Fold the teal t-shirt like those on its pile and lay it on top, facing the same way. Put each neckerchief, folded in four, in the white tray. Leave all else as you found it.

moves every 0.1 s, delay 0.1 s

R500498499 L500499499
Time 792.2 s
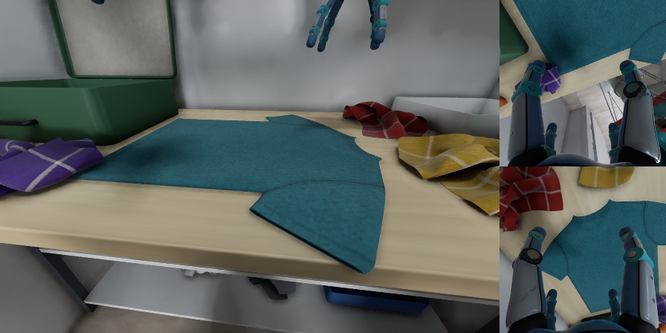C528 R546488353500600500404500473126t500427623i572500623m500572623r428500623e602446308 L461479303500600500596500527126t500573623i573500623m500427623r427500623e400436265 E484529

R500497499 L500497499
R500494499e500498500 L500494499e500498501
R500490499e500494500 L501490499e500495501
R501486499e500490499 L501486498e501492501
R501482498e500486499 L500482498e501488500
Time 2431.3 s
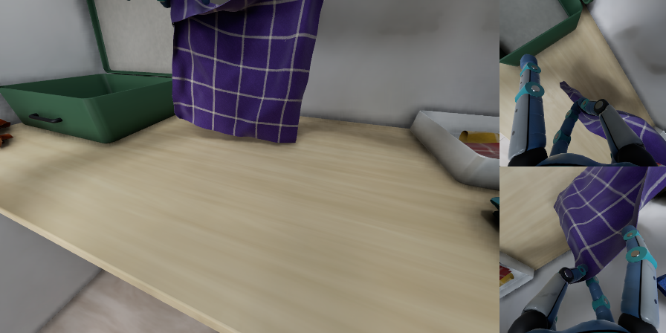C534 R531472360498590544508457590000t500502622i575500622m500508627r417500619e582428283 L463480366504590543519457588000t500499622i583500619m500492624r425500622e407434293 E504534

R501490517505500501500 L500492514505499500500
R500494511503500501500 L500494509
R501496505 L500496505502500500500
R501498501501500500500
hold
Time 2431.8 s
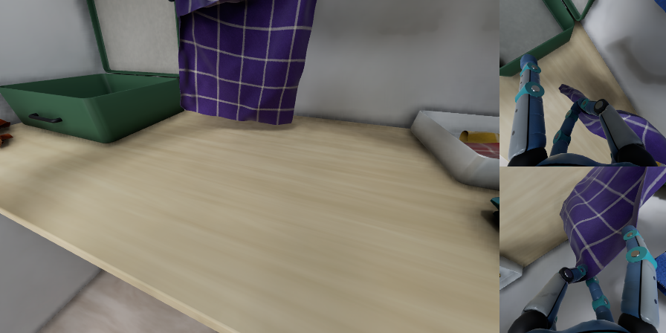C534 R532469367497587549508451587000t500502622i575500622m500508627r417500619e579430284 L463477372503587549518452586000t500499622i583500619m500492624r425500622e410434294 E504534

hold
hold
hold
hold
hold
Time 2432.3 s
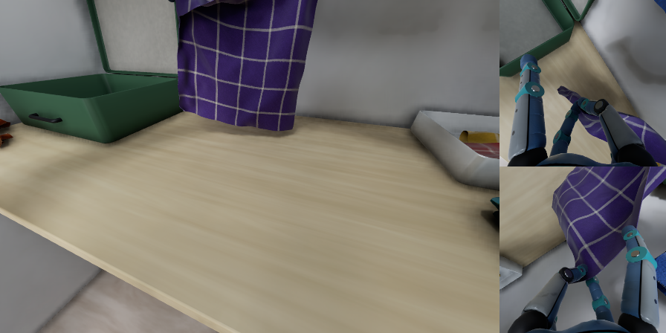C534 R532469367497587549508451587000t500502622i575500622m500508627r417500619e579430284 L463477372503587549518451586000t500499622i583500619m500492624r425500622e410434294 E504534

hold
hold
hold
hold
hold
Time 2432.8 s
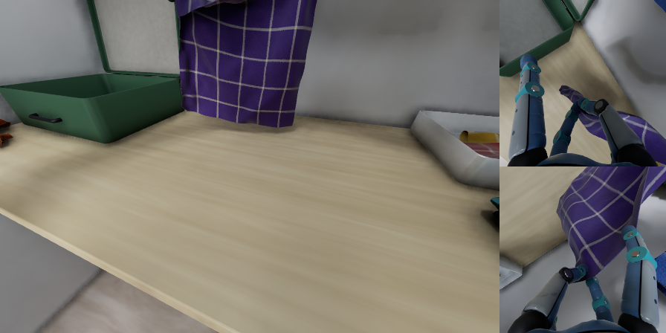C534 R532469367497587549508451587000t500502622i575500622m500508627r417500619e579430284 L463477372503587549518451586000t500499622i583500619m500492624r425500622e410434294 E504534

hold
hold
hold
hold
hold
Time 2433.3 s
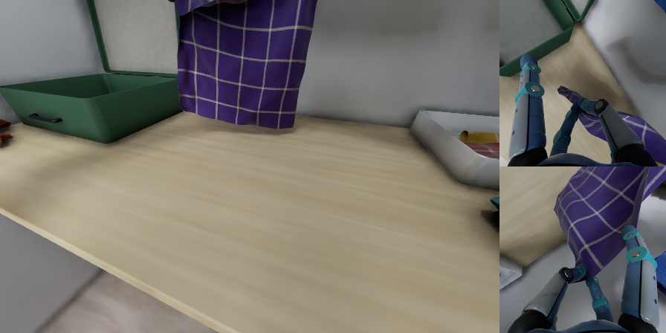C534 R532469367497587549508451587000t500502622i575500622m500508627r417500619e579430284 L463477372503587549518451586000t500499622i583500619m500492624r425500622e410434294 E504534

hold
hold
hold
hold
hold
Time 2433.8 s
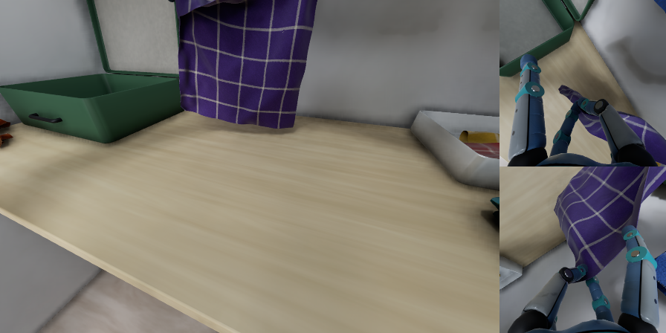C534 R532469367497587549508451587000t500502622i575500622m500508627r417500619e579430284 L463477372503587549518451586000t500499622i583500619m500492624r425500622e410434294 E504534

hold
hold
hold
hold
hold
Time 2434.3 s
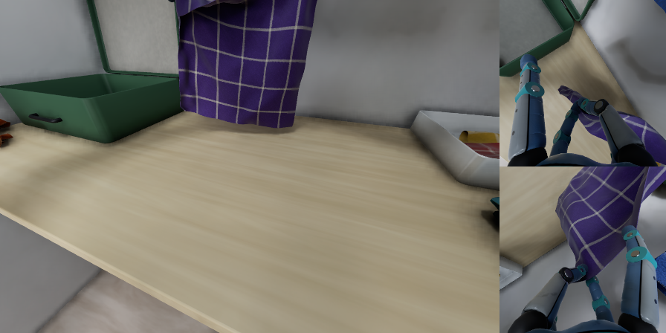C534 R532469367497587549508451587000t500502622i575500622m500508627r417500619e579430284 L463477372503587549518451586000t500499622i583500619m500492624r425500622e410434294 E504534

hold
hold
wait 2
R499500499 L500504499
R499503499 L500510499499500500500
R500507499499500500500 L500516499
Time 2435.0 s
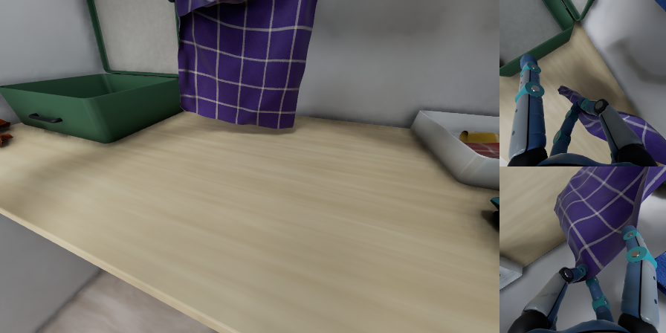C534 R532469367497587549508451587000t500502622i575500622m500508627r417500619e579430284 L463478372504587549518451586000t500499622i583500619m500492624r425500622e410435294 E504534

R501508499 L501518499499500500500e501505503
R500509496498500500500 L502517497498500500500
R499509492497500499500 L502514493497500500500
R498509483496500499500 L500511485496501500500
R498509475495501499500 L498508479495501501500
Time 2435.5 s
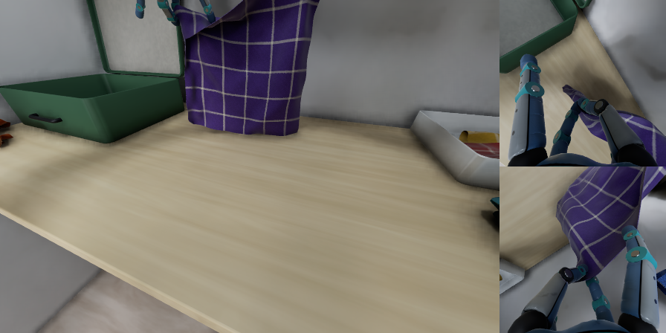C534 R532475366497589546508454588000t500502622i575500622m500508627r417500619e579432285 L464488371503589545518455587000t500499622i583500619m500492624r425500622e410438296 E504534

R499508472495501499500 L498507477495501501500
R498510473495500499500 L499509479495501501500
R498512477495500499500 L499512481495501500500
R498514479496500499500 L498513483495501500500
R499515479496500500500 L498514484496500501500
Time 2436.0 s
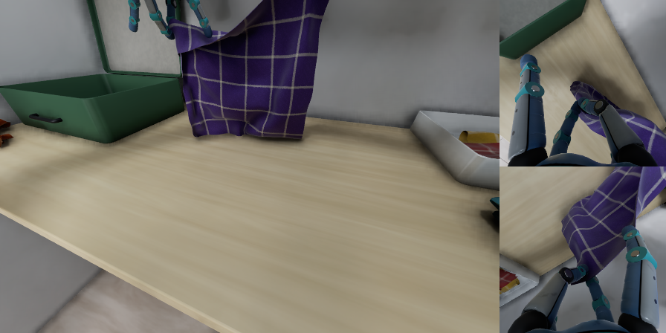C534 R530481352499592538508462592000t500502622i575500622m500508627r417500619e585430283 L463494360503593537520463591000t500499622i583500619m500492624r425500622e405438294 E504534

R499516480495500500500e505499498 L499515484496500501500
R499517481495500500500e503500499 L499516485496501501500
R498517481496500499500 L498517485495501500500
R498518481496500499500 L499517485495501500500
R499518482496500500500 L500516485496501501500
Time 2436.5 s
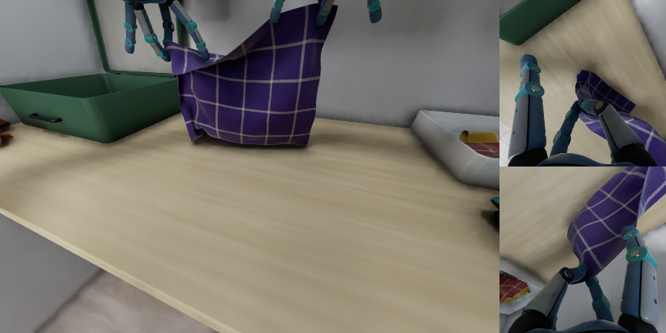C534 R530491342500595531507469595000t500502622i575500622m500508627r417500619e588430282 L462503352502596529521471593000t500499622i583500619m500492624r425500622e403440294 E504534

R499518482495500500500 L499517484496501501500
R499518481495500500500 L499516485496501500500
R498518481496500500500 L499515485496501500500e498502500
R499517481497500500500 L499516484496500500500
R499517481496500500500 L499515484497500500500
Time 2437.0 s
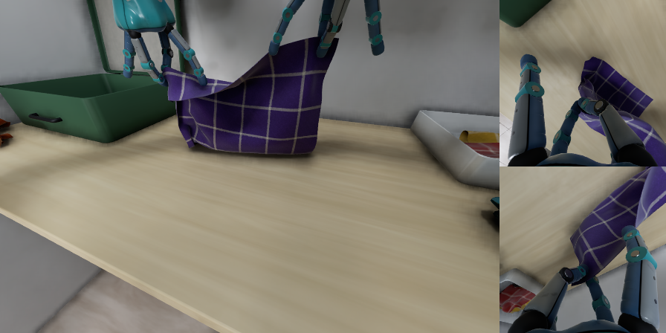C534 R529502332500597523507477597000t500502622i575500622m500508627r417500619e590433283 L461513343502598521523479595000t500499622i583500619m500492624r425500622e401443294 E504534

R498517481496500500500 L499516484497500500500
R498517482496500500500 L499516485496500501500
R499517482496500500500 L499516484496501501500
R499518481497500500500 L499516484496501500500
R499518481497500500500 L498515485497500500500
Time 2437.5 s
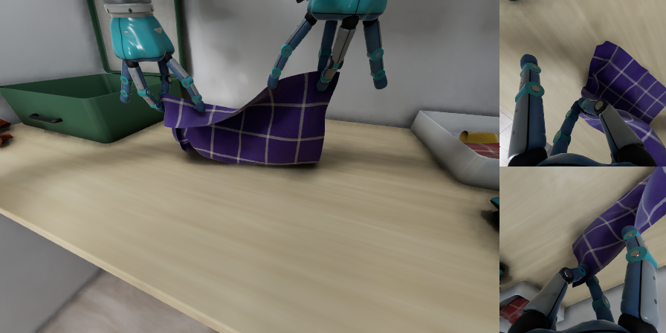C534 R528512322500599516507484598000t500502622i575500622m500508627r417500619e591437284 L461523335501599515524486596000t500499622i583500619m500492624r425500622e399446295 E504534

R498518481496500500500 L499515484497500500500
R499517482496500500500 L500514484496501500500
R499517482496500500500 L499514484496501500500
R498518481497500500500e496506503 L498514485497500500500
R498518482497500500500 L498513485497500501500
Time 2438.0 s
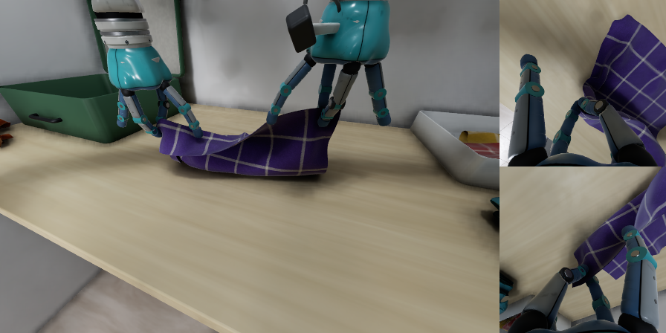C534 R528523312500600509507491599000t500502622i575500622m500508627r417500619e591441286 L460532326501600508525492597000t500499622i583500619m500492624r425500622e398451295 E504534

R499517482497500500500 L499512484
R499518482497500500500 L500511484498500500500
R499518481497500500500 L499511485497500500500
R498518481497500500500 L498511485
R499518482497500500500 L499511485498500500500
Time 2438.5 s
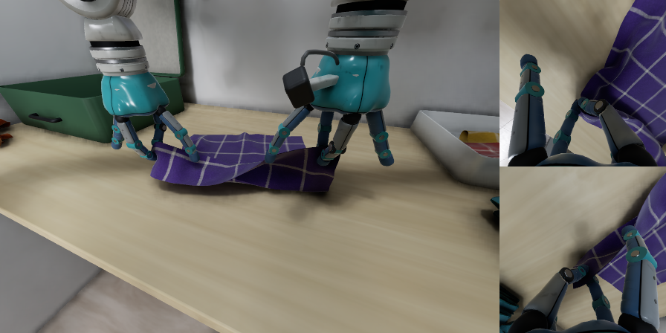C534 R527533302500600504507496600000t500502622i575500622m500508627r417500619e590446288 L459539318500600503525497597000t500499622i583500619m500492624r425500622e397454295 E504534

R499518482498500500500 L499511484498500500500
R499517482498500500500 L499510484498500500500e501504501
R499516483 L499509485e502501501
R499514485 L500508486e501503501
R499511488 L500505489e498506500
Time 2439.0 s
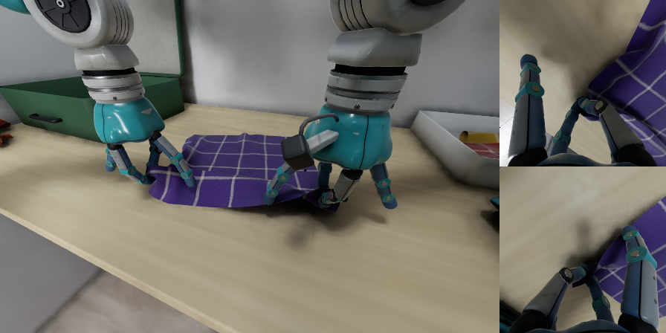C534 R526544292500600500507500600000t500502622i575500622m500508627r417500619e588452290 L459545310500600500525500597000t500499622i583500619m500492624r425500622e397456296 E504534

R499507491 L499503492e500503500
R500503495 Le500500500
hold
R500499499 L500499499
hold
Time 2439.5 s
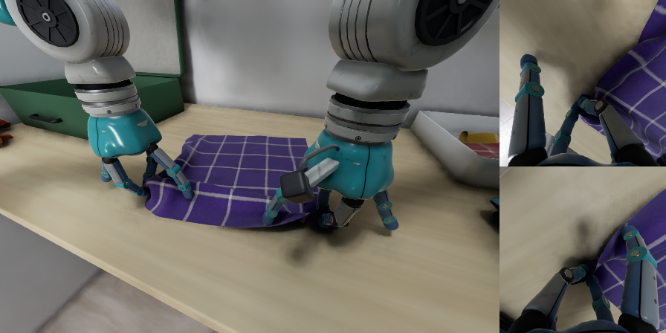C534 R526548289500600500507500600000t500502622i575500622m500508627r417500619e586454291 L459548307500600500525500597000t500499622i583500619m500492624r425500622e397458296 E504534

hold
hold
R500499498t500523481i502500499m500460462r497500498 L499499498t500478482i503500498m500536468r498500499
R500500498t500512490i509500495m500472478r496500497 L499500497t500489491i504500497m500524483r492500496
R500501497t500489501i517500490m500497494r492500494 L498501497t500510500i508500494m500500497r484500491
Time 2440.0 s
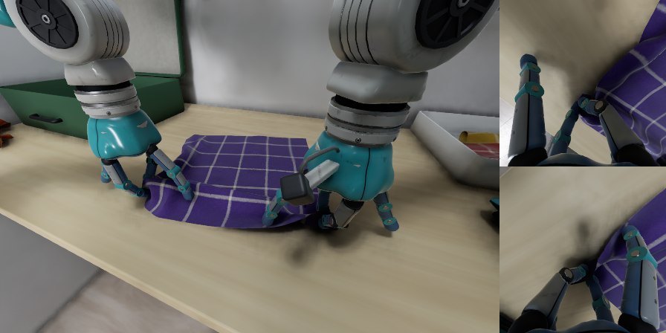C534 R526548288500600500507500600000t500502622i576500621m500508627r416500619e586454291 L458548306500600500525500597000t500500622i583500619m500492624r424500621e397458296 E504534

R500500497t500492501m500497496r487500490 L498501497t500508501i513500490m500499499
R500500496t500483502i511500493m500506497 L498500497t500517502m500489500r489500493
R500499496t500490501i507500495m500502498 L499499497t500511502m500492501r492500494
R500499496t500486500i505500496m500511499r497500497 L499498497t500512500i503500497m500488500
R499498497t500496500m500505500r499500499 L498498497t500502500i501500499m500496501
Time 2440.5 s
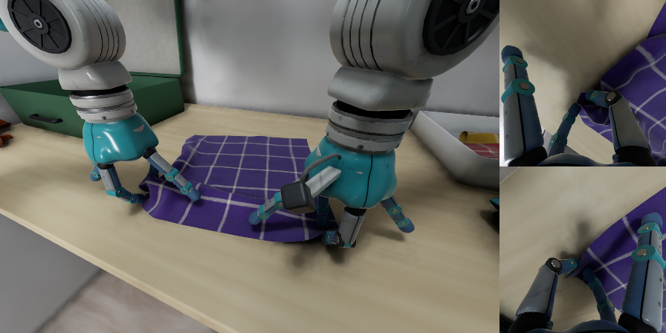C534 R526549287500600499507501600011t500486623i595500610m500511622r404500609e586455291 L458549305500600500525500597017t500516624i595500609m500486623r406500610e396458295 E504534

R499498497t500491500i501500499m500512501 L498498497t500508500m500490501
R500499497t500497500m500506501r499500499 L498499497t500503500i501500499m500495500
R500499497t500489500m500513501 L499499497t500511500m500488500
R500499497t500490500m500512500 L499499497t500509500m500490500
R500498497 L498499497
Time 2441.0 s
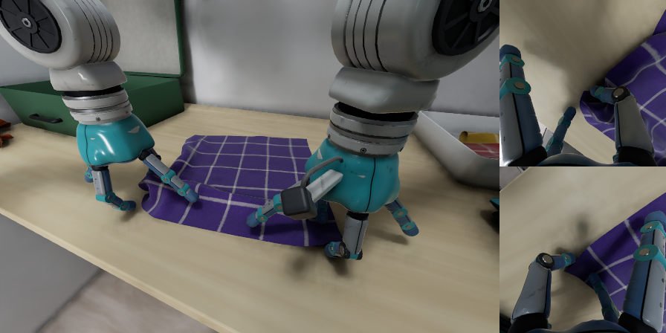C534 R525549285500600499507501600037t500474623i596500609m500525623r404500609e586455291 L457549304500600500525500597039t500527623i596500609m500474623r404500609e395458295 E504534

R500499497m500505500 L498499496
hold
hold
hold
R500491499 L500493499
R500483499 L500486499500499500500
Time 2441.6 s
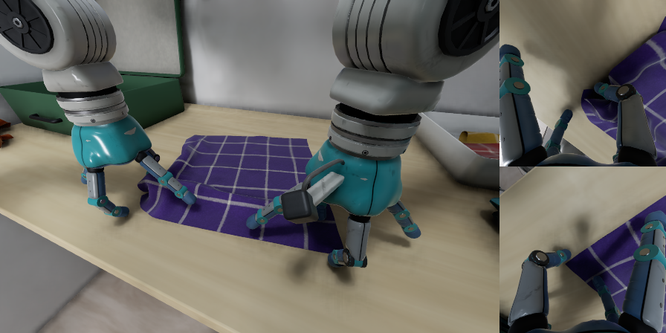C534 R526549285500600499507501600049t500469623i596500609m500531623r404500608e586455291 L456549303500600500525500597050t500532623i596500608m500468623r404500609e394458295 E504534

R500476499 L500480499500498500500
R499472499e504480495 L500477499500498500500
R500474503e503480494 L500478499500498500500
R500479510 L500479502500497500500
R501483523 L500481510500496500500
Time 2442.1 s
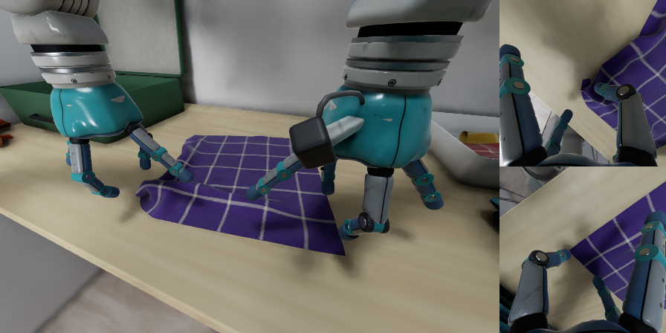C534 R526536286500600500507500600049t500469623i596500609m500531623r404500608e588446289 L456538303500600500522500598050t500532623i596500608m500468623r404500609e392452293 E504534

R502486534 L502483519500496500500
R502490539 L504487525500496500500
R502493540 L505489528500496500500
R502498537500501500500 L506493528500496500500e513500507
R501502534 L506498525500496500500e515501508
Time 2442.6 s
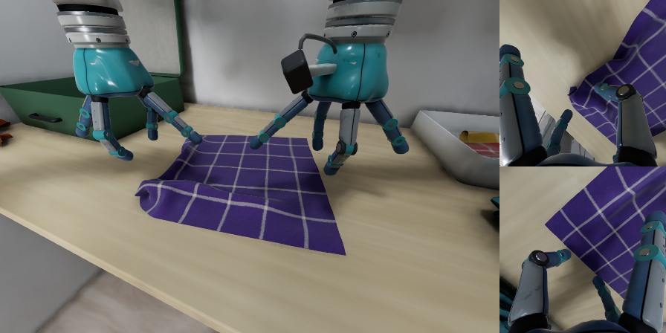C534 R527530305500600499508501600049t500469623i596500609m500531623r404500608e590445288 L458531315500600500514500599050t500532623i596500608m500468623r404500609e394449293 E504534

R501504531501501500500 L507503522501496500500
R501506527 L506505519501497500500
R501506521 L505505514500498500500
R500504514 L504504510
R500502507 L502502505501499500500
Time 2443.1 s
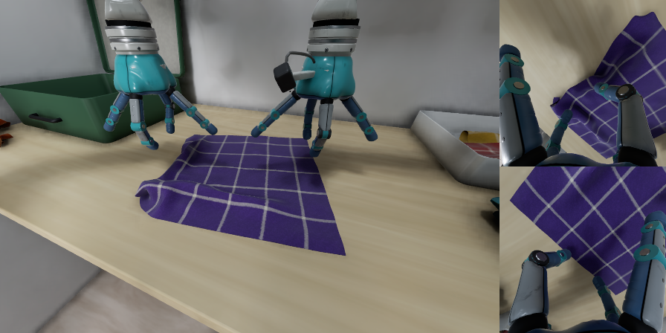C534 R527534320500600499509501600049t500469623i596500609m500531623r404500608e587451290 L461533326500600499508501600050t500532623i596500608m500468623r404500609e401452296 E504534

hold
hold
hold
R501501499500501500500 L501501500
R501505499 L503504500
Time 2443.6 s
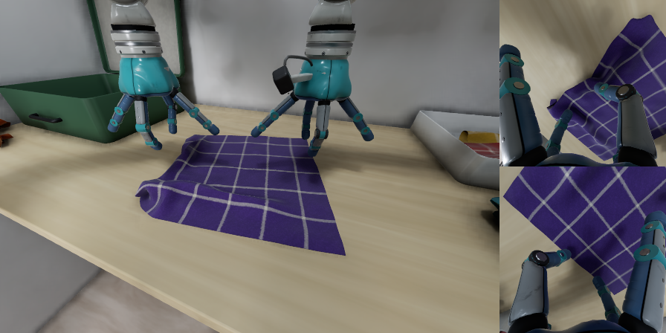C534 R527535322500600500509500600049t500469623i596500609m500531623r404500608e586453290 L462534327500600500508500600050t500532623i596500608m500468623r404500609e402452297 E504534

R502508499 L505508500500501500500
R502511500 L506511501
R501513500500501500500 L505513501500501500500
R501515499e496507502 L505514501
R501515499 L503516500
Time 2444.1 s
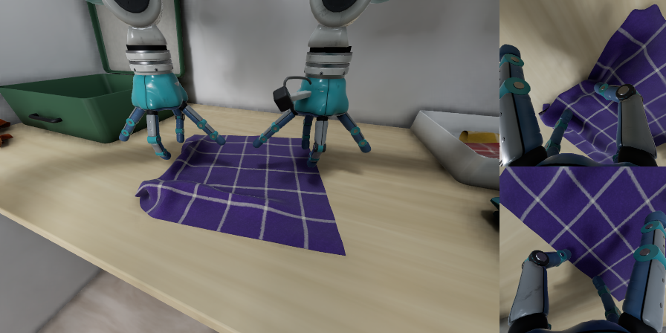C534 R528541322500600499511501599049t500469623i596500609m500531623r404500608e586456291 L464540328500600500509500600050t500532623i596500608m500468623r404500609e404456299 E504534

R500514499 L501516500
R500513499 L501514499
R500512499 L501513499499500500500
R500509499 L500510499
R500506499 L500506499
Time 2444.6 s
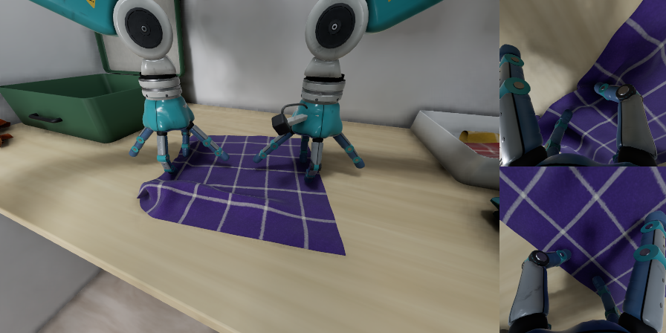C534 R528549322500600499510501599049t500469623i596500609m500531623r404500608e585460292 L465549328500600499509501600050t500532623i596500608m500468623r404500609e407462300 E504534

L500502499
R500501499 L499502499
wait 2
Rt500504500m500497500 Lt500496500m500504500
Rm500496500 Lt500495500m500505500
Rt500504500 Lt500495500
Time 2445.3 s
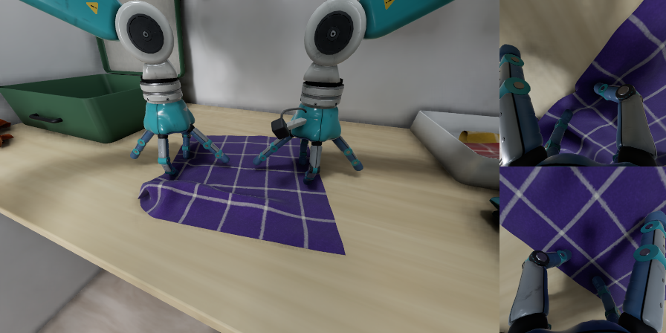C534 R528550322500600500511500599047t500470623i596500609m500530623r404500608e584461292 L465550328500600499509501600047t500530623i596500608m500469623r404500609e407463301 E504534

Rt500504500m500496500 Lt500495500m500504500
Rt500504500m500496500 Lt500495500m500504500
Rt500504501m500496501 Lt500495500m500504500
Rt500504501 Lt500495500m500504500
Rt500504500m500496500 Lt500496500m500504500
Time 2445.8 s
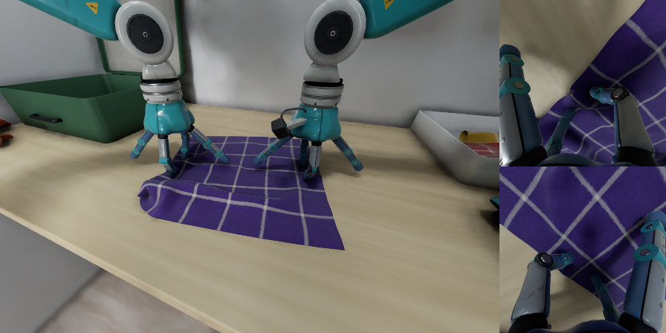C534 R528550322500600500511500599036t500476623i596500609m500525623r404500608e584461292 L465550328500600500509500600033t500522623i596500608m500475623r404500609e407462301 E504534

Rt500506500m500495500 Lt500496500
Rt500506500m500495500 Lt500496501m500503501
Rt500505500m500495500 Lt500496501m500503501
Rt500505500m500495500 Lt500496501m500504501
Rt500505500m500495500 Lt500495500m500504500
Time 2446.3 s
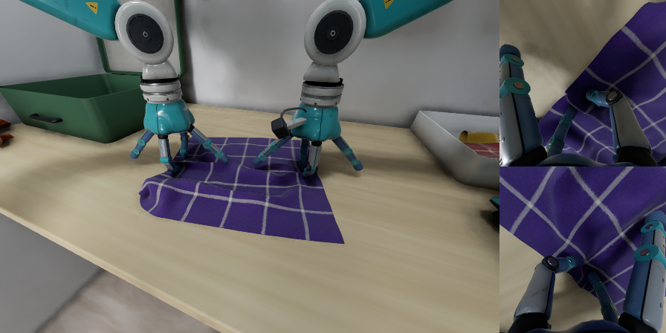C534 R528550322500600500511500599023t500484623i596500609m500520623r404500608e584461292 L465550328500600500509500600022t500515623i596500608m500480623r404500609e407462301 E504534

Rt500505500m500495500 L500502499t500495500m500505500
Rt500505500m500495500 Lt500495500m500505500
Rt500504500m500495500 Lt500496500m500504500
Rt500504500m500495500 Lt500496500m500504500
Rt500504500m500495500 Lt500496500m500504500
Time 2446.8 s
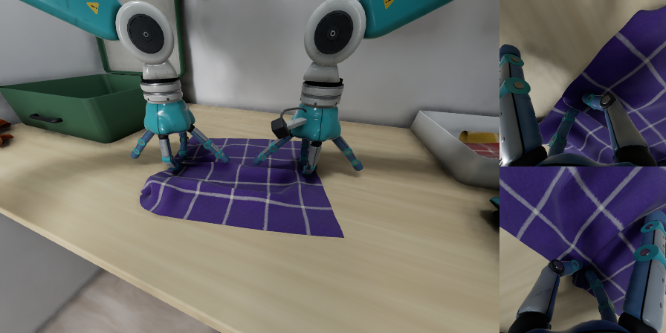C534 R528550322500600500511500599009t500491623i596500609m500513623r404500608e584461292 L465550328500600499509501600008t500508623i596500608m500486623r404500609e407463301 E504534

Rt500505500m500495500 Lt500496500m500504500
R501501499500501500500t500505500m500495500 Lt500499500m500505500
Rt500505500m500495500 Lt500495497m500508496
R501502499500500500500t500506500m500494500 Lt500484489i496500503m500523485r502500502
Rt500507496i499500501m500489495r501500501 Lt500475481i495500504m500533473r505500504
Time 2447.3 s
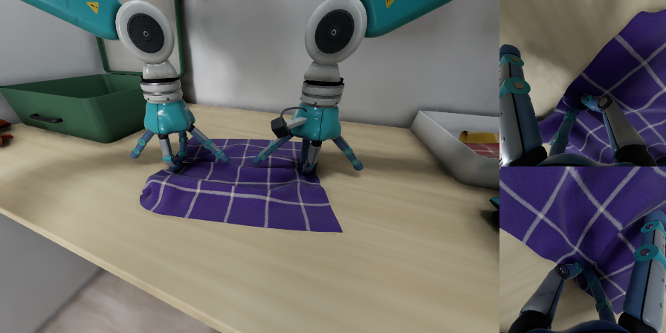C534 R528550322500600500511500599001t500495624i596500609m500510624r404500608e585461292 L465550328500600499509501600003t500505623i596500609m500489623r404500609e407462301 E504534

Rt500519487i497500503m500473482r504500504 Lt500474479i495500504m500535469r507500505
Rt500529477i495500504m500462466r505500504 Li495500504m500533471r506500504
Rt500531474i494500505m500460462r505500504 Li495500504r505500504
Ri495500504m500461463r505500504 Li494500504r506500504
Ri495500504r505500504 Li494500504
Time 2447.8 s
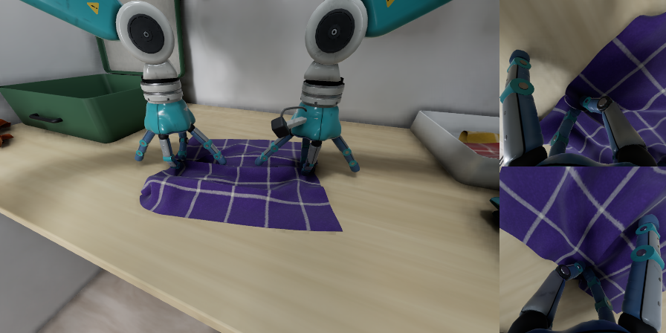C534 R528550322500600500511500599000t500496624i591500613m500508624r409500613e585461292 L466550328500600499509501600000t500503622i589500615m500491621r412500615e407463301 E504534

Ri495500504r506500504 Li494500504r505500503
Ri495500503r506500504 Li494500503r506500503
Ri497500502r505500503 Li494500503r506500503
Rr505500503 Li494500503
Ri497500502r505500503 Li495500502r505500502
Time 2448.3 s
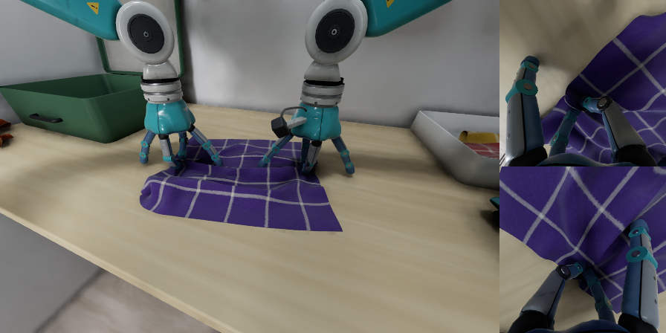C534 R528550322500600500511500599000t500496624i585500618m500508624r416500618e585461292 L466550328500600499509501600000t500503622i580500620m500491621r420500620e407463301 E504534

Lr504500502
Ri498500501r503500501 Li498500501
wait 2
Ri498500501r503500501
hold
Ri497500501
Ri498500501
Ri498500501
Ri497500501
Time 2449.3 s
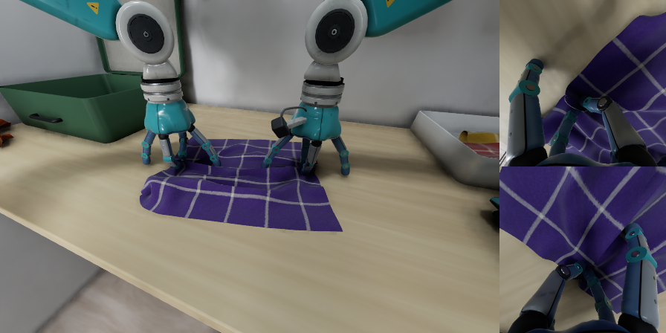C534 R528550322500600500511500599000t500496624i578500621m500508624r424500622e585461292 L466550328500600499509501600000t500503622i575500622m500491621r424500621e407463301 E504534

Ri498500501
Ri498500501
Ri498500501
hold
Ri499500500
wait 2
R501498499 L499497498
R501492499 L499491498
R501484499 L499483500
R500477498500499500500 L499478498500501500500
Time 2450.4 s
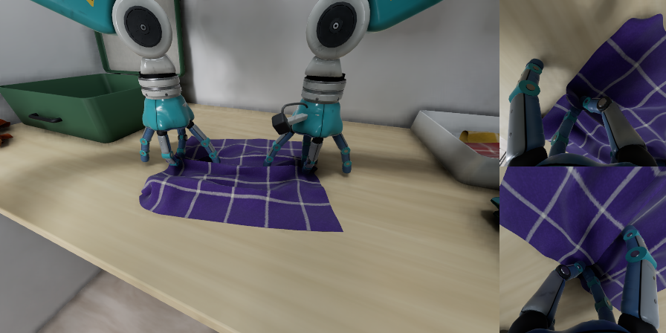C534 R528547322500600500511500599000t500496624i575500622m500508624r424500622e585460292 L465547328500600499509501600000t500502621i575500622m500491621r424500622e407461300 E504534

R500473498 L499473498
R500471498 L500471497
R500470497 L500470497
R500470496 L499471496
R499470494500499500500 L498470493e495481494
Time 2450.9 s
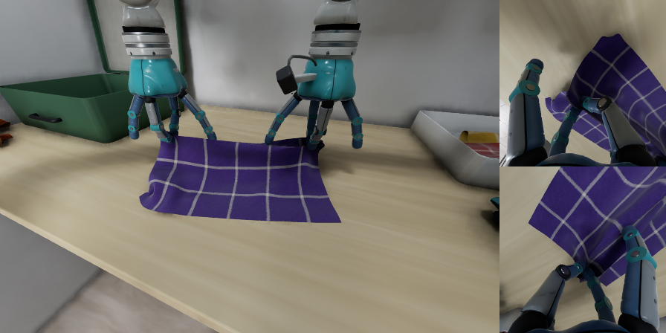C534 R528533321500600500510500599000t500496624i575500622m500508624r424500622e588452290 L465533327500600500510500600000t500502621i575500622m500491621r424500622e404454298 E504534

R498470492 L498470491
R498470490e502480494 L498470488
R498472488 L497472487500499500500
R497474487 L496474485
R497477485 L497476485
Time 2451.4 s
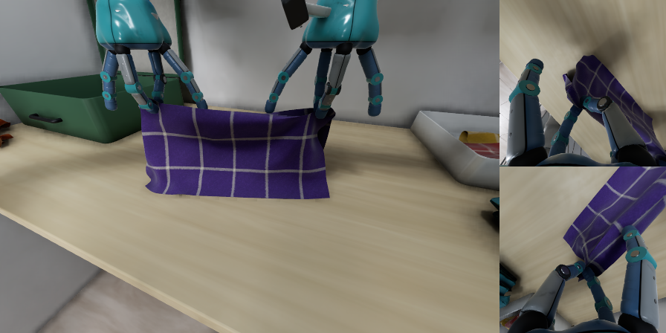C534 R527518316500600500509500600000t500496624i575500622m500508624r424500622e590442287 L464518322500600500509500600000t500503622i575500622m500492621r424500622e400444294 E504534

R498479484500499500500 L497479483
R498481482 L497482481
R497483479 L496483478
R497485476 L496485475500499500500
R497488476 L496488475
